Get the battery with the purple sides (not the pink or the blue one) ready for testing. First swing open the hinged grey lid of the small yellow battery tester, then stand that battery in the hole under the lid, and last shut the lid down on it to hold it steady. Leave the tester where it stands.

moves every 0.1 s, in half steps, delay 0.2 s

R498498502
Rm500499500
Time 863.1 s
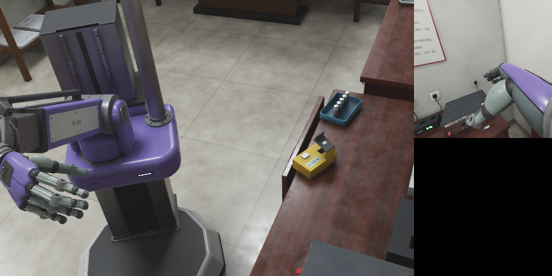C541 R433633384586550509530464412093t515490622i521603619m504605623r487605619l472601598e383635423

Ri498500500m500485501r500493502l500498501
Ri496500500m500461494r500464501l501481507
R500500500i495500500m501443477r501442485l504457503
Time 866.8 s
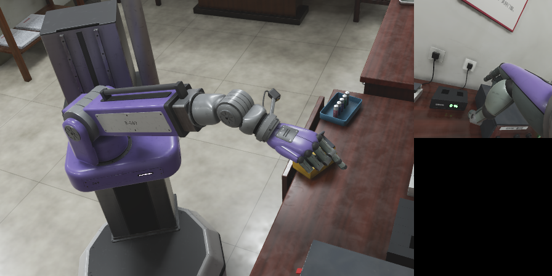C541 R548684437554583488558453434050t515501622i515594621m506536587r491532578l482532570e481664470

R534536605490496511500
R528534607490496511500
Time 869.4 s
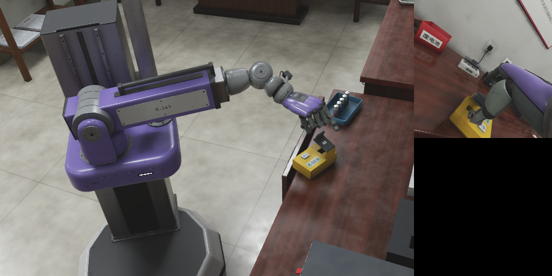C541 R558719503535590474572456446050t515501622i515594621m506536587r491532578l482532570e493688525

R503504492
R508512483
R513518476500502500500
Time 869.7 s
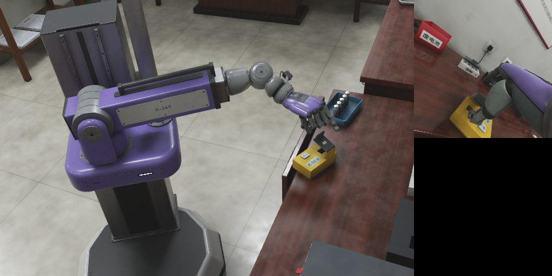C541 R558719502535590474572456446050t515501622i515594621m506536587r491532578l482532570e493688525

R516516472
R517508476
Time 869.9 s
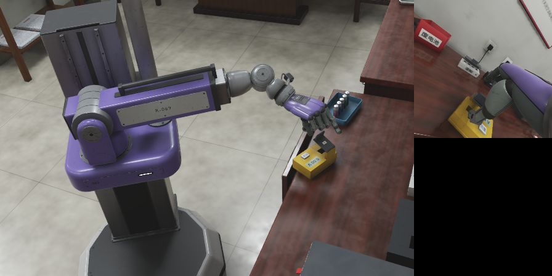C541 R560721500535590474571456445050t515501622i515594621m506536587r491532578l482532570e495689523

R513496480
R508484485
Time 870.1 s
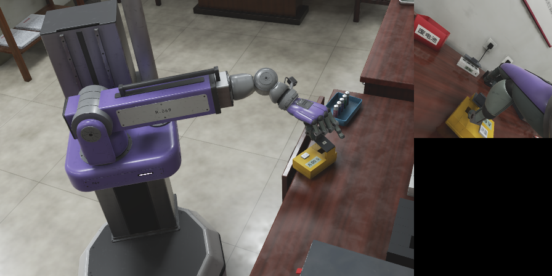C541 R561722498535590473571456445050t515501622i515594621m506536587r491532578l482532570e496690522

R503474490
R505466491
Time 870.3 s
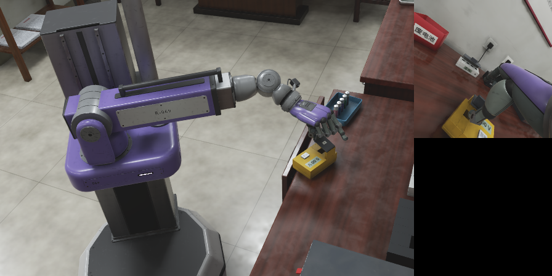C541 R563721496535590474571456445050t515500622i515594621m506536587r491532578l482532570e498690520

R508464485
R515462478t500500499
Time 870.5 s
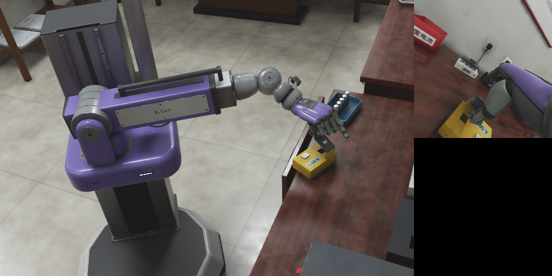C541 R563718495535590473571456445050t515500622i515594621m506536587r491532578l482532570e498687519

R520464472
R520470470
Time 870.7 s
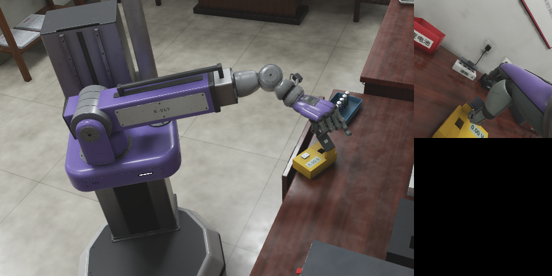C541 R565715493535590473571456445050t515500622i515594621m506536587r491532578l482532570e500684518

R520480470
R518488474
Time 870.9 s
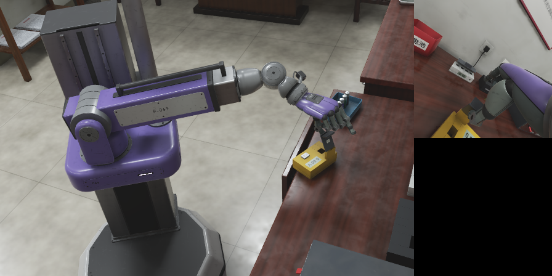C541 R567712491535590474571457445050t515500621i515594621m506536587r491532578l482532570e502682516

R515492478
R508496485
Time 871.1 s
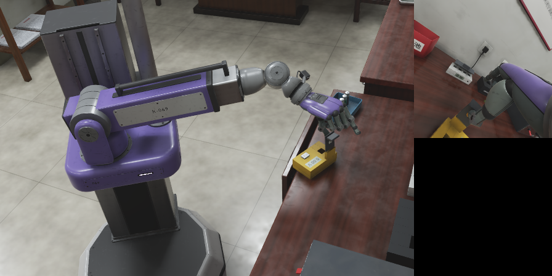C541 R569711488535590474571457445050t515500621i515594621m506536587r491532578l482532570e504681513

R503498492t500500501
hold
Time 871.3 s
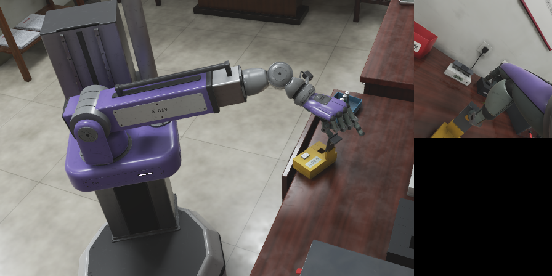C541 R570710486535590474571456445050t515500621i515594621m506536587r491532578l482532570e505680512

hold
hold
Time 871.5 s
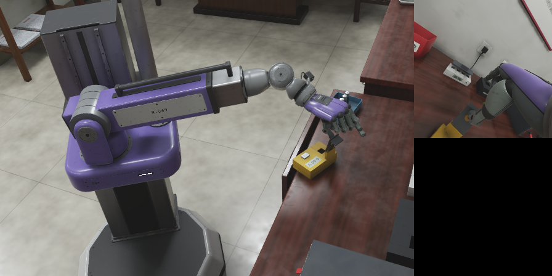C541 R570710486535590473571456445051t515499622i515594621m506536587r491532578l482532570e506680512

R490494511500498500500t500501500i500498501
R484492528502494502500t500505500i500495501
R491496555504490503500t500508500i500492502
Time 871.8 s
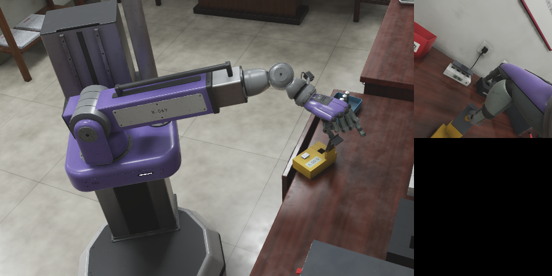C541 R570710487535590474572456445050t515500622i515594621m506536587r491532578l482532570e505680513

R502502577505488505500t500511500i500490502
R514508593505488505500t500510500i500489501
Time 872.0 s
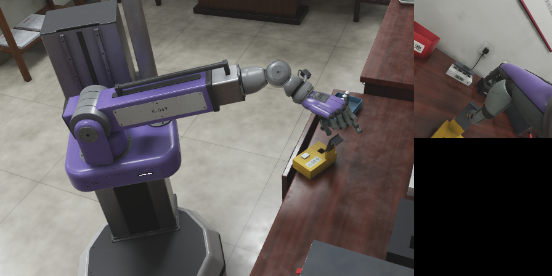C541 R569710492535591476574458447044t515504622i515590622m506536587r491532578l482532570e503679515

R521512600505486505500t500508499i500489500
R525516600505486505500t500506500i500491500
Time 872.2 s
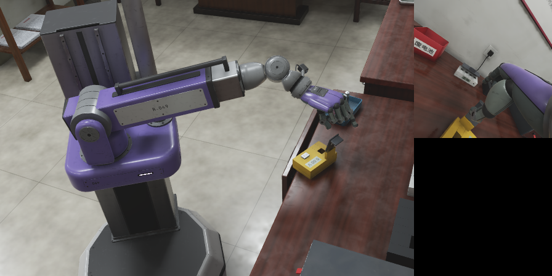C541 R570710501534592478576460450034t515510622i515583623m506536587r491532578l482532570e504679521

R525516600507486505500t500505500i500497500
R525514602507486505500t500505500i500497500
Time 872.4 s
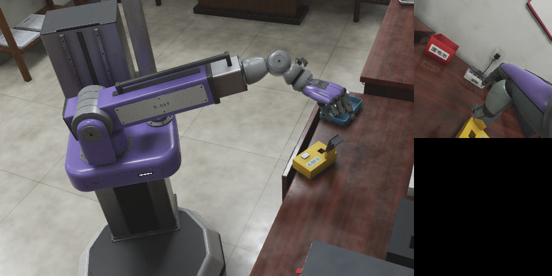C541 R573712511533592481579462453026t515515622i516576623m506536587r491532578l482532570e507680527

R525514600507484505500t500498500
R525516602507484505500t501507498i501485498m500500498r500499498l501500499
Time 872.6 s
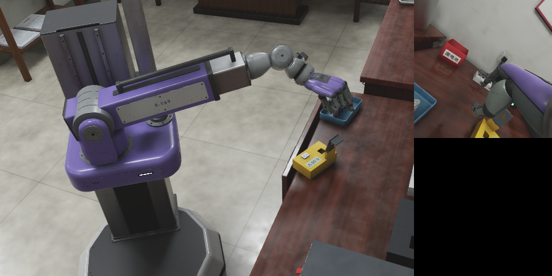C541 R575714522532593485582464456023t515518622i516575623m506536587r491532578l482532570e509680534

R523518598507486505500t500498500i500499500m500501500r500499500l500501501
R521522587507486505500t499502500i499503500
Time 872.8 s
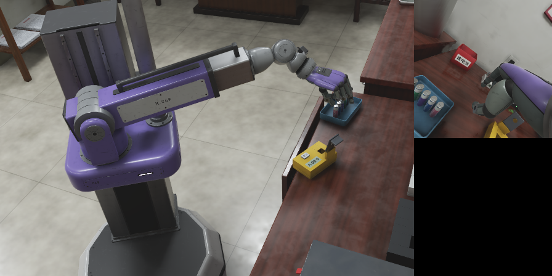C541 R578716532531594489585467460020t515518622i516571623m506536587r491531578l482532570e512681540

R516528575507486505500t499503500i499502500m500500501l500501501
R511528552506488503500t501518496i502484497m500498497r500499497l501500498
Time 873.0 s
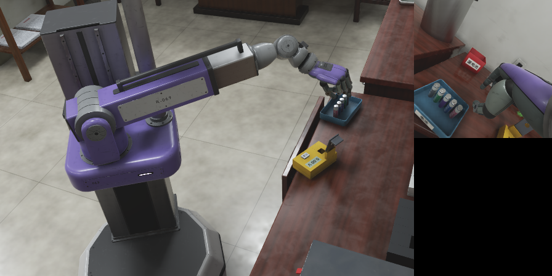C541 R580718542530595492588469463020t515519622i516571623m506537587r491531578l482532570e515682546

R506524533504490503500t500501500i500502500m500499500r500500499l501500500
R502514514t500497501
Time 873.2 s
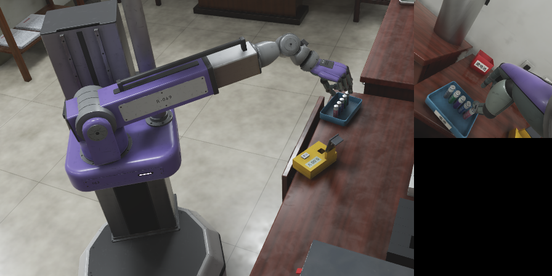C541 R581721547529596495589471465017t515521622i515570623m506537587r491531579l481532570e516683548

Rr500501501
R498498498
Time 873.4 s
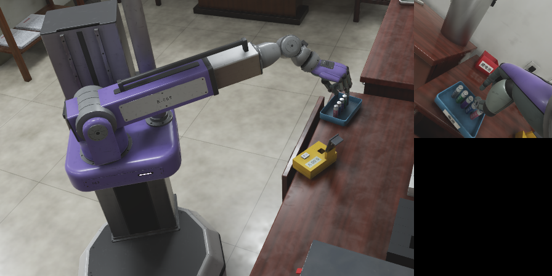C541 R582723550528596496591472468013t515525621i516569622m506536586r491531578l482532570e517685550

hold
hold
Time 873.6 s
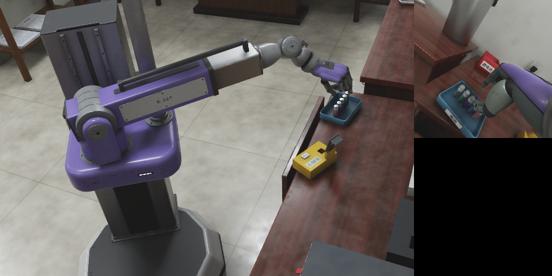C541 R582723550528596496591472468018t515522622i515573623m506536587r491531579l482532570e517685550

R500510500498498500500t500505500i500499500
R499524504496496497500t500506500i500497500
R499532504496494497500t500506500
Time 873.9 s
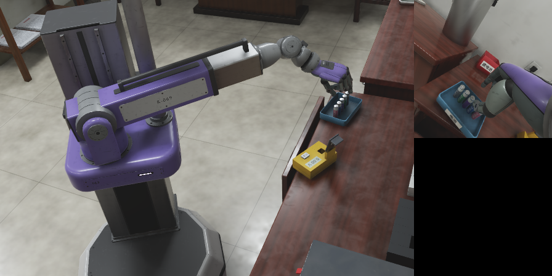C541 R582724550528596496591472468017t515523622i515573623m506536587r491531579l482532570e517686550

R500534502t500505500
R500530500t500504500i500498500
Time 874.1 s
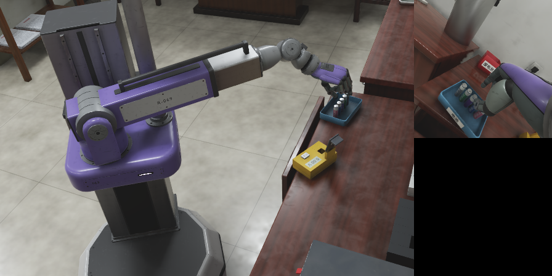C541 R582727551529596495591471471011t515527622i515571623m506536587r491531579l482532570e517689550

R498524500t500504500i500498500
R496514497t500504500
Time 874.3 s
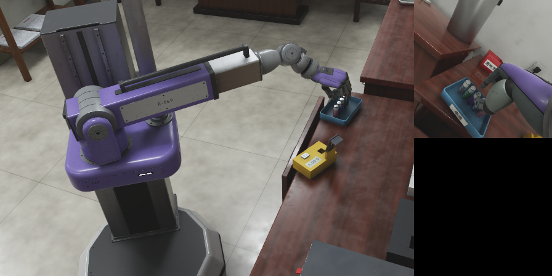C541 R582731551529595495591470471008t515530622i515570623m506536587r491531579l482532570e517692550

R498504498t500504500i500498500
Rt500504500i500498500
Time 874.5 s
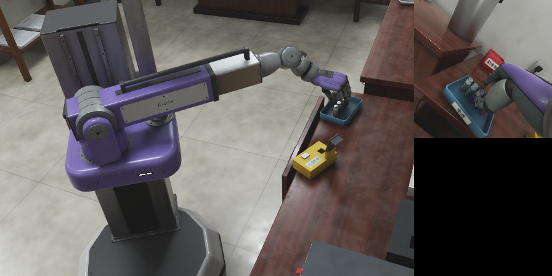C541 R582733551529595495591471471005t515532622i515569623m506536587r491531579l482532570e517693550

Rt500504500i500498500
Ri500497500
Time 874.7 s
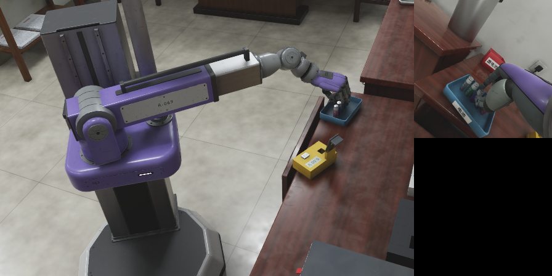C541 R582733551529595495591470471002t515534622i516568623m506536587r491531579l482532570e517693550

Rt500504500i500497500
Ri500496500
